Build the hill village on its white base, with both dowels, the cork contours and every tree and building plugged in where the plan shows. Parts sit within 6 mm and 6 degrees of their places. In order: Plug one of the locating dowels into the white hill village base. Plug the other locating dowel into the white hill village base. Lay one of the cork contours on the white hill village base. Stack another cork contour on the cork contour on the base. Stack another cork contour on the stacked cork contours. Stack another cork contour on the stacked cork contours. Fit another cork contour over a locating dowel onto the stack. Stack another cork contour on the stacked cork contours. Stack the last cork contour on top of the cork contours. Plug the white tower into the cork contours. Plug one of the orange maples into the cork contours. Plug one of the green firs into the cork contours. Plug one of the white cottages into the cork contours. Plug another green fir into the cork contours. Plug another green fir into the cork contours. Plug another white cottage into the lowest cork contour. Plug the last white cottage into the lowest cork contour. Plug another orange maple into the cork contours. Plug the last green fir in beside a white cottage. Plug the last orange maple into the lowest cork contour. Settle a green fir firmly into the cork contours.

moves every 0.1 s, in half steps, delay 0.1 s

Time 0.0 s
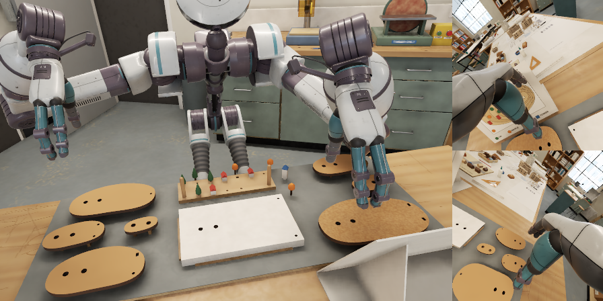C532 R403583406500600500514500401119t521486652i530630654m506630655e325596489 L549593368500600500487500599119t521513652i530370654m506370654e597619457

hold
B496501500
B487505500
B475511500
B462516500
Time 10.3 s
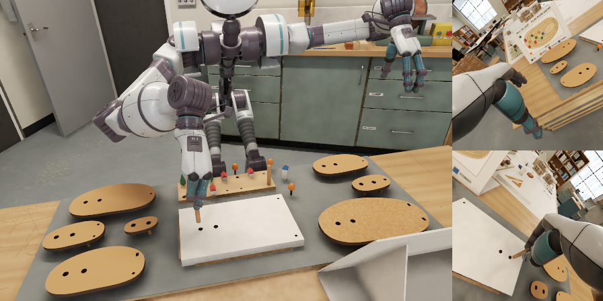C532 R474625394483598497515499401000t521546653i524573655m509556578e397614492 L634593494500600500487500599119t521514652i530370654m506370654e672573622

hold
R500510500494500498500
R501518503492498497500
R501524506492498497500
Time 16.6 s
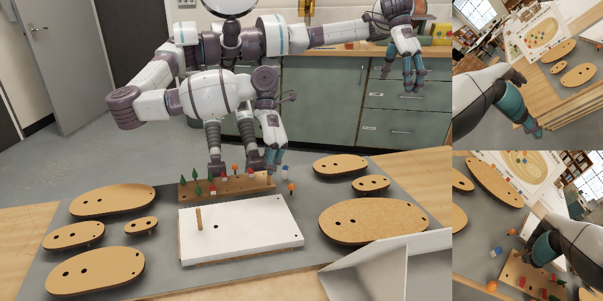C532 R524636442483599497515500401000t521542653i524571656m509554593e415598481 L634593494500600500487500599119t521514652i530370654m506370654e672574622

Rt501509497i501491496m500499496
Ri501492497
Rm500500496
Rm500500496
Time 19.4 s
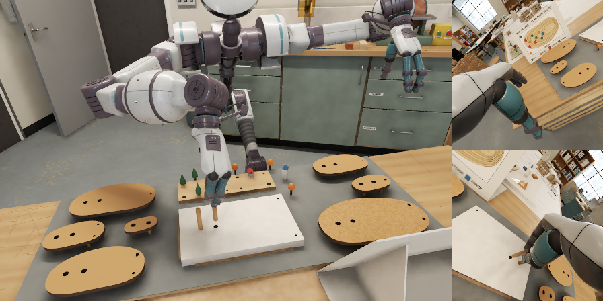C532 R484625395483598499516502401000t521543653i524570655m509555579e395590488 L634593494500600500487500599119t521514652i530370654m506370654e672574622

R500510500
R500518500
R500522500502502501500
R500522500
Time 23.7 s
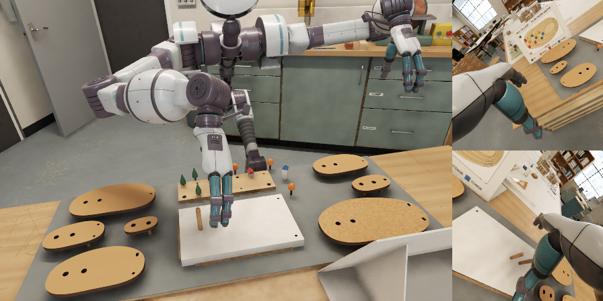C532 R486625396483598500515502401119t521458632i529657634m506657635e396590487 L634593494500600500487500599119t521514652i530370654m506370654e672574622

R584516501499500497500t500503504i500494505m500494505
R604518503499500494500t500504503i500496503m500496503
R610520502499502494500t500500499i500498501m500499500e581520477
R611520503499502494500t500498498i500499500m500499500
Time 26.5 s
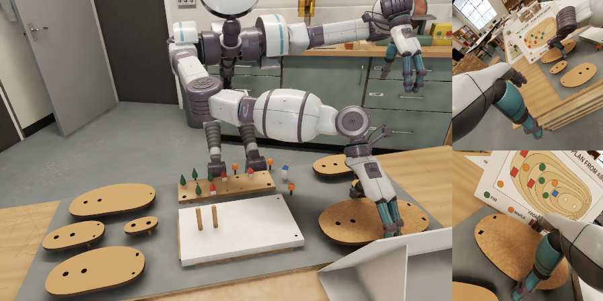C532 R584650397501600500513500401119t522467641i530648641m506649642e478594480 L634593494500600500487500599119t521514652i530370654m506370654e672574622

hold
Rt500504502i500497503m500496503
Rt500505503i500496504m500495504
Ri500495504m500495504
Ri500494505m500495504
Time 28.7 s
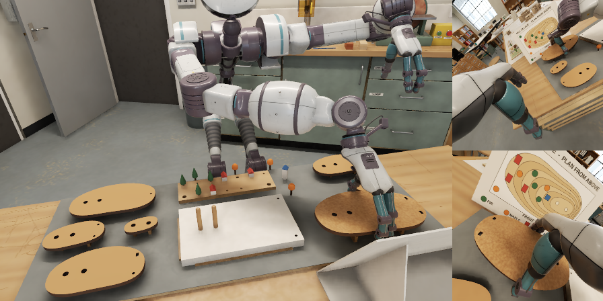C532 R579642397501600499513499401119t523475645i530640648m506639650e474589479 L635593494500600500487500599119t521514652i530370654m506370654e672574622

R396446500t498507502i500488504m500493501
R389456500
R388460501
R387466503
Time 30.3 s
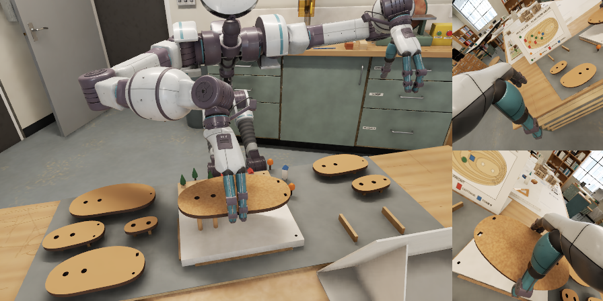C532 R497628399501600499512499401119t522474645i530639648m506638650e395584488 L634593494500600500487500599119t521514652i530370654m506370654e672573622

hold
R500500500
hold
hold
R501506498507500497500
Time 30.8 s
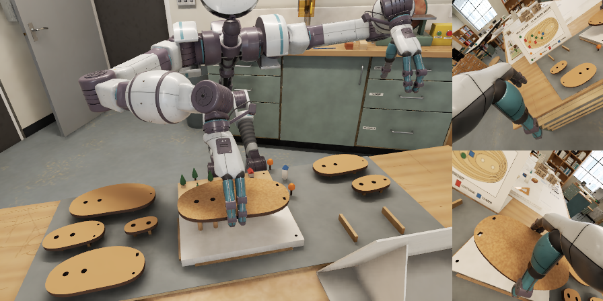C532 R496630399501600500512499401119t522474645i530639648m506638650e394585488 L634593494500600500487500599119t521514652i530370654m506370654e672574622

R501512496513500495500t499506501
R501516496
R499516497
R500510500502500501500
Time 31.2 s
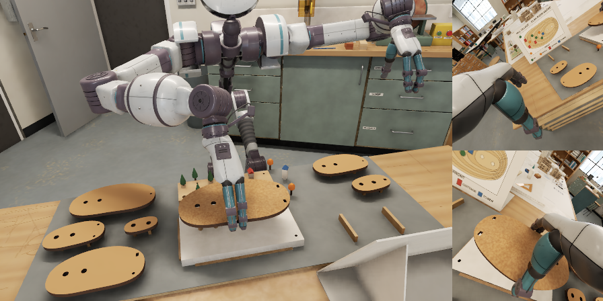C532 R497632399503600506512505401119t522475645i530639648m506638650e395586488 L634593494500600500487500599119t521514652i530370654m506370654e672574622

hold
R500498500500500500500
hold
R500502500
R500516500t498504501m500492502
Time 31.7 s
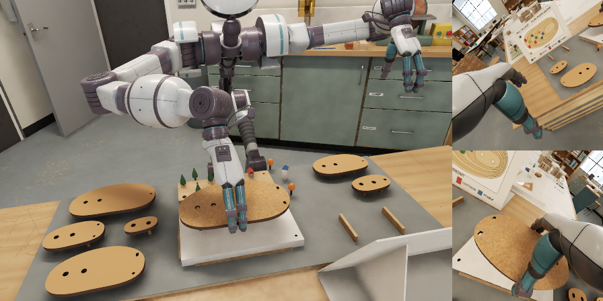C532 R497633399503600506512506401119t522475645i530640648m506639650e396587488 L634593494500600500487500599119t521514652i530370654m506370654e672574622

R500534500
R500548500
R501550498498500499500
R501544498
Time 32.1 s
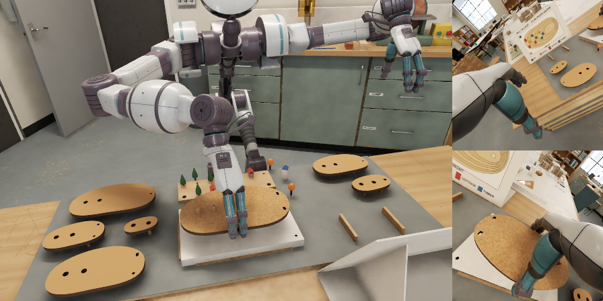C532 R497639399503600506512506401119t522475645i530639648m506638650e396589488 L634593494500600500487500599119t521514652i530370654m506370654e672574622

R500530500
R500516500
hold
hold
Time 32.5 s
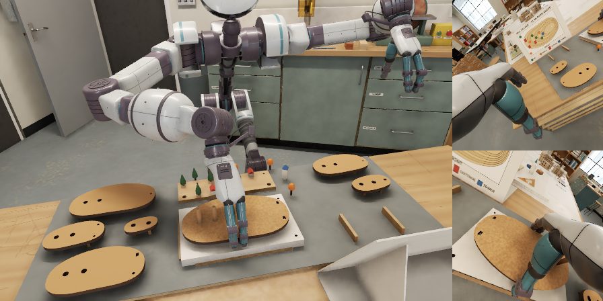C532 R497645398503600505512504401119t522475645i530639648m506638650e395593488 L634593494500600500487500599119t521514652i530370654m506370654e672574622

hold
Rt498503501i500494502m500496501
Rt499500500i500500501m500501500
Rt500499500i500501500
Rt499499499i500500499m500501499
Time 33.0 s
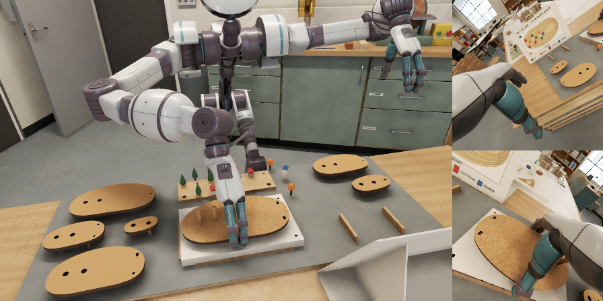C532 R497646398503600504512504401119t522474645i530641648m506639650e395593488 L634593494500600500487500599119t521514652i530370654m506370654e672574622

Rt501498499i500499499
Rt503498499i500501499m500501499
Rt500496498i500505497m500505497
Rt499498498m500506496
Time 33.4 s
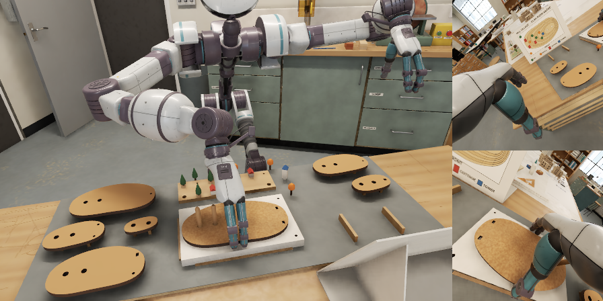C532 R497646398503600504512504401119t523472644i530641647m506640649e395593488 L634593494500600500487500599119t521514652i530370654m506370654e672574622

Rt498500499
Ri500502498
Rm500501499
Ri499500499
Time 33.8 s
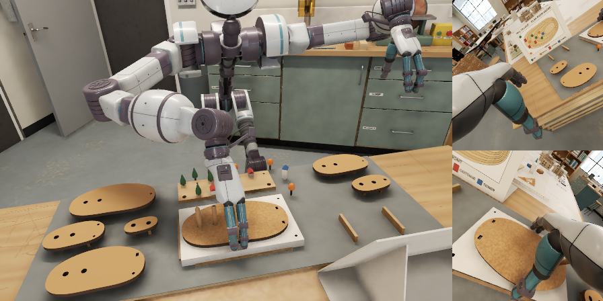C532 R497646398503600505512505401119t522471642i530645644m506646645e395593488 L634593494500600500487500599119t521514652i530370654m506370654e672574622

hold
hold
R500482500t499503503i500497503m500496503
R496464502t499505504i500496504m500494504
R480446508t500504503i500495504
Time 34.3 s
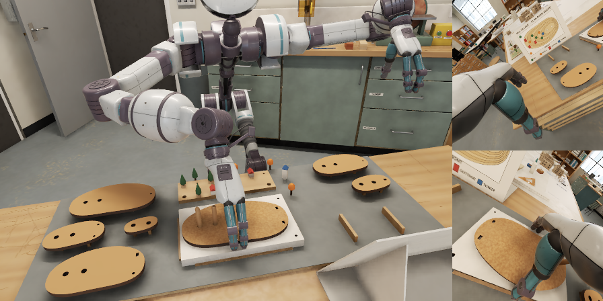C532 R497645398503600506512505401119t522471643i530645644m506646645e395592488 L634593494500600500487500599119t521514652i530370654m506370654e672574622

R455444516t500503501i500495503m500496502
R427452523t500502501
R409472530499498502500t500502501m500499501
R401486532t500499499i500498501
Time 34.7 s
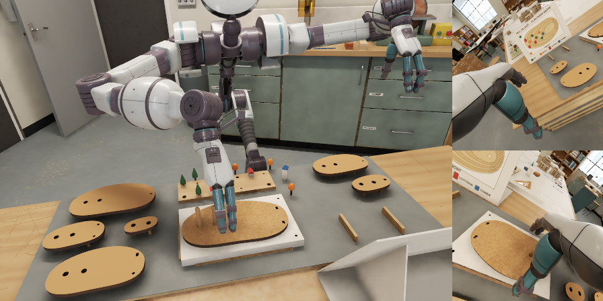C532 R488634401503600505512504401119t521476646i530639648m506640649e388588492 L635593494500600500487500599119t521514652i530370654m506370654e672573622

R400492533t500504501i500495502m500497501
R400498533500500500500t500499500i500499500m500499500
R398504532499498502500t500500501i500501499
R398506532m500501500
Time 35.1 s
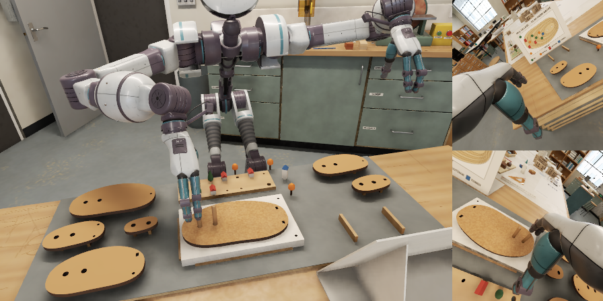C532 R468632409502600503513503401119t521479647i530635650m506638650e370587504 L634593494500600500487500599119t521514652i530370654m506370654e672573622

R398508532
R400510533499500502500e432492572
R400514533e434492576
R400514533e437494578
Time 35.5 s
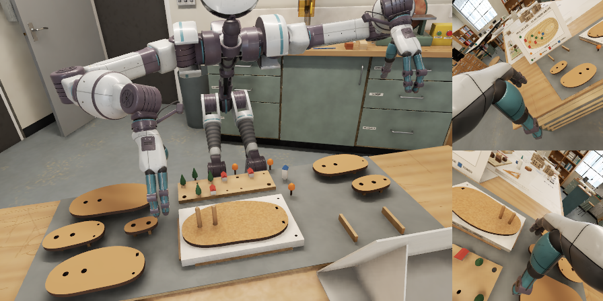C532 R446634416501600502514502401119t521477647i530638648m506639650e355587519 L634593494500600500487500599119t521514652i530370654m506370654e672573622

R400516533500498500500e445498577
R401518532499498502500e450498577
R405518532e457496574
R415520529e461494568 Le501504498
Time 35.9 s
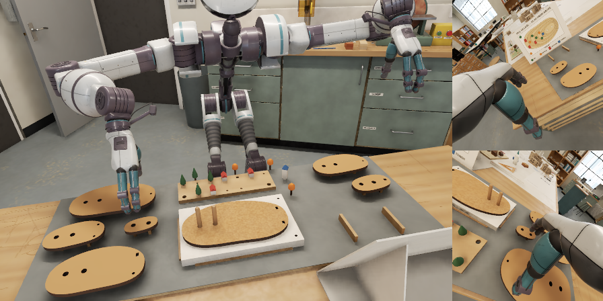C532 R425637423500600501515501401119t521477647i530638648m506639650e344586536 L634593494500600500487500599119t521514652i530370654m506370654e672573622

R427518523499500502500
R445518516
R463514511
R480510508
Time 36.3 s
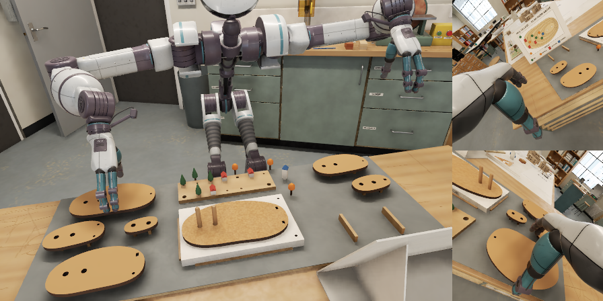C532 R410641429499600500515500401119t521477647i530638648m506639650e337585548 L634593494500600500487500599119t521514652i530370654m506370654e672573622

hold
hold
hold
R499514497498498499500
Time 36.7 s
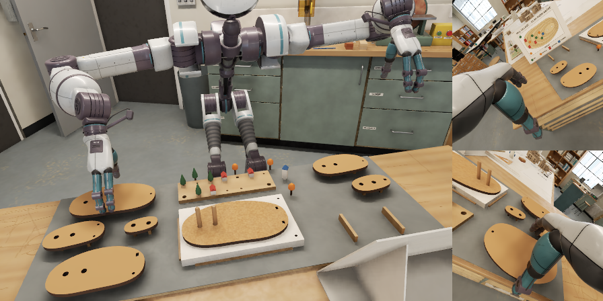C532 R407642430499600500515500401119t521477647i530638648m506639650e337585550 L634593494500600500487500599119t521514652i530370654m506370654e672574622

R499530497498496499500
R498534499
R500526500
R500514500
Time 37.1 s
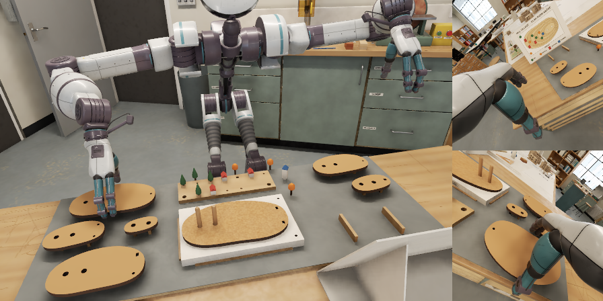C532 R407647429500600500517500401119t521477647i530638648m506639650e337586550 L634593494500600500487500599119t521514652i530370654m506370654e672574622

hold
R500500500
hold
Rt500503501m500499501
Rt500506503i500497502m500495503
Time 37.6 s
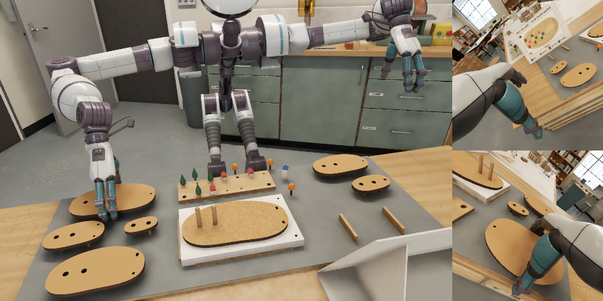C532 R407649429500600500517500401119t521477647i530638648m506639650e337587550 L634593494500600500487500599119t521514652i530370654m506370654e672574622

hold
Ri500497503m500495503
Rt500504502i500496502m500495502
Rt500499499i500494503m500499500
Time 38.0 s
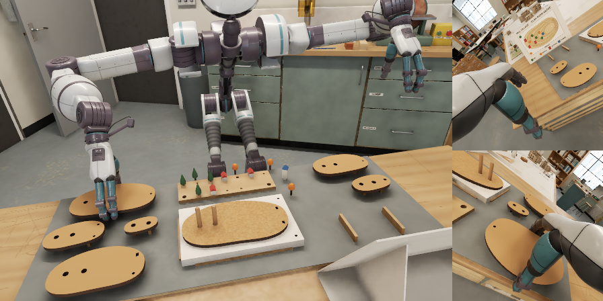C532 R407649429500600500517500401119t521482650i530636651m506634653e337587550 L634593494500600500487500599119t521514652i530370654m506370654e672574622

Rt500502500i500496501m500499500
Rt500508502i500495502m500498500
Rt501515504i500492502m500495501
Rt501515504i500491503
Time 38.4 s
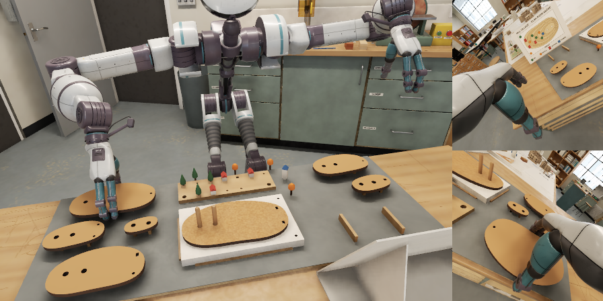C532 R407649429500600499517499401119t521483650i530633652m506632653e337586551 L634593494500600500487500599119t521514652i530370654m506370654e672574622

Rm500495501
Rt500514503
Ri500490503
Rt499513503m500494501
hold
R501498498
R503484499
R507464497
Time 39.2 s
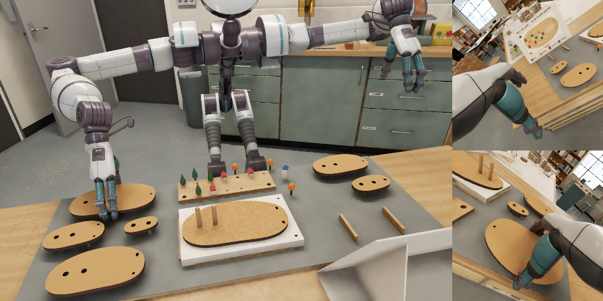C532 R407648429500600500517500401119t521485651i530634651m506633653e337586550 L634593494500600500487500599119t521514652i530370654m506370654e672574622

R528448490
R556444482
R578448474e531494437
R589452469500502500500
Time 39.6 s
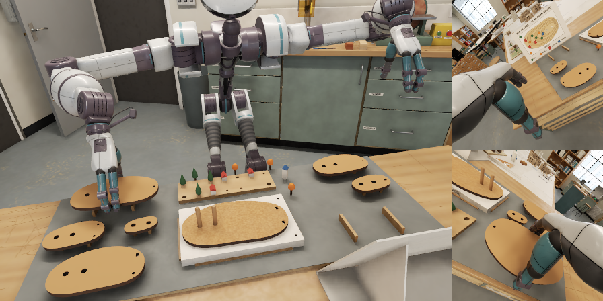C532 R413639427500600499517499401119t521485651i530634651m506633653e338586546 L634593494500600500487500599119t521514652i530370654m506370654e672574622

R596458466
R597464467
R600466467
R600470467499502502500e561494421
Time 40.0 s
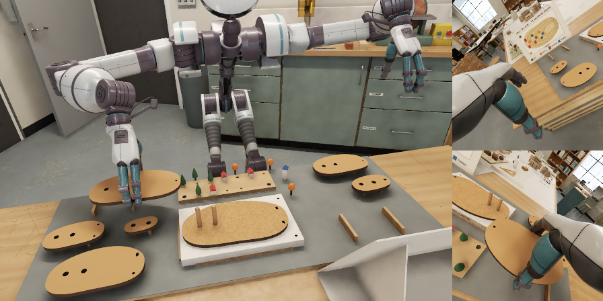C532 R432630420500600500515500401119t521485651i530634651m506633653e347586530 L634593494500600500487500599119t521514652i530370654m506370654e672574622

R600476467e565492423
R600476467e567490427
R602480468e569494431
R603480466e576492431
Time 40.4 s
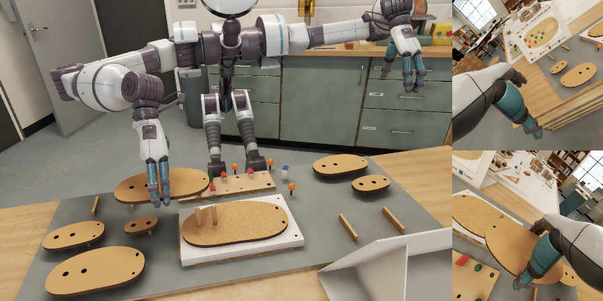C532 R453625413500600500514500401119t521485651i530634651m506633653e360584513 L634593494500600500487500599119t521514652i530370654m506370654e672574622

R603486466
R603490466500502500500
R600496467
R596504469
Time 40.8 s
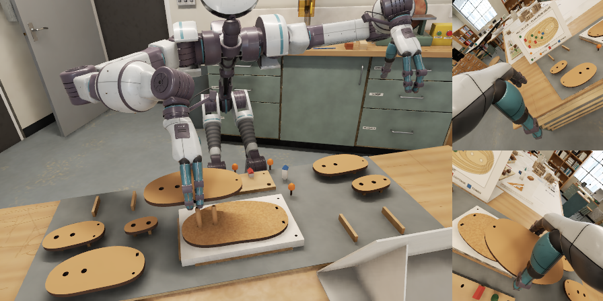C532 R475622405500600500514500401119t521485651i530634651m506633653e377583499 L634593494500600500487500599119t521514652i530370654m506370654e672574622

R581514473
R562524480
R535530488
R513528495
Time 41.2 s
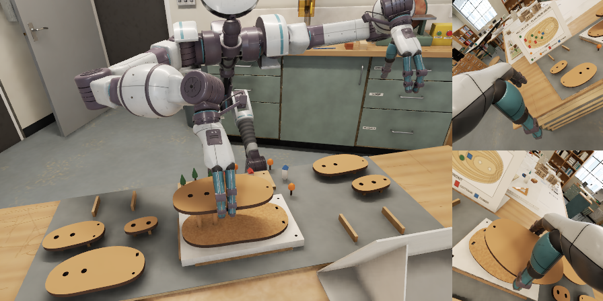C532 R492624399500600501514501401119t521485651i530634651m506633653e392584489 L635593494500600500487500599119t521514652i530370654m506370654e672574622

R501518498498502499500
hold
R502500501498500499500
R502498501
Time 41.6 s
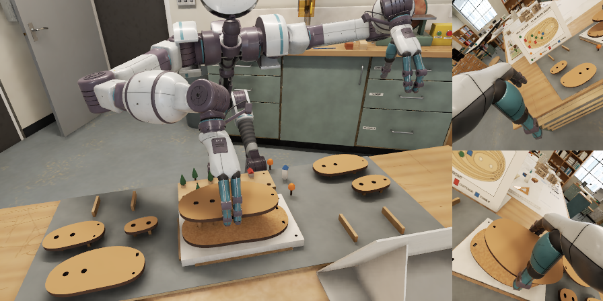C532 R494629398500600500513500401119t521485651i530634651m506633653e393586489 L634593494500600500487500599119t521514652i530370654m506370654e672574622

R500500500
R501506503499500502500
R502512504497500501500
R502514504
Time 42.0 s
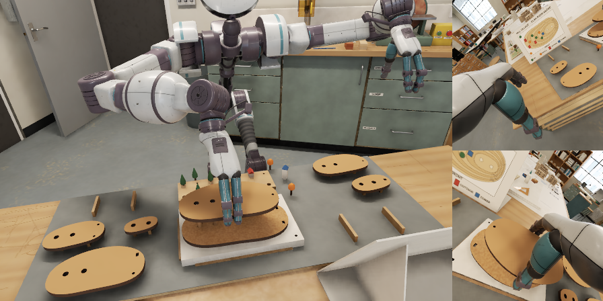C532 R494629398500600499513499401119t521485651i530634651m506633653e393586489 L634593494500600500487500599119t521514652i530370654m506370654e672573622

R500514500
hold
R500504500
hold
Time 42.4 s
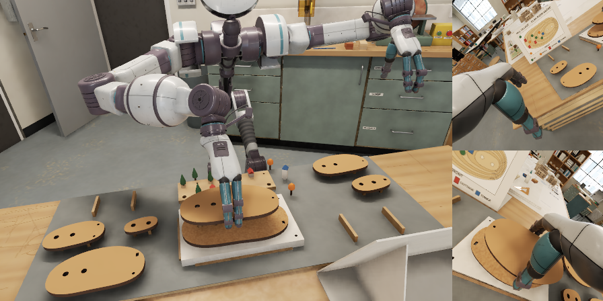C532 R494632399500600498513498401119t521485651i530634651m506633653e393588489 L634593494500600500487500599119t521514652i530370654m506370654e672573622

hold
R500514500
R500532500502498501500
R500546500
R500546500500496500500
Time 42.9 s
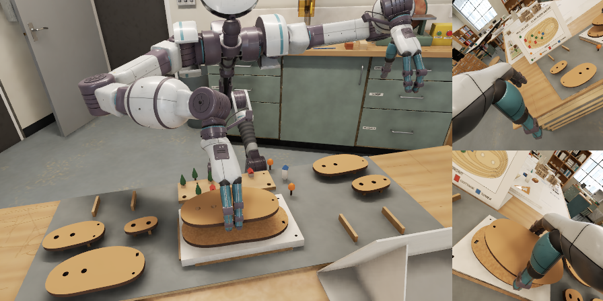C532 R494635399500600499514499401119t521485651i530634651m506633653e393589489 L634593494500600500487500599119t521514652i530370654m506370654e672573622

R501538503
R501526503500498500500
R502512501t499512502i499490503m501493501
R500504500
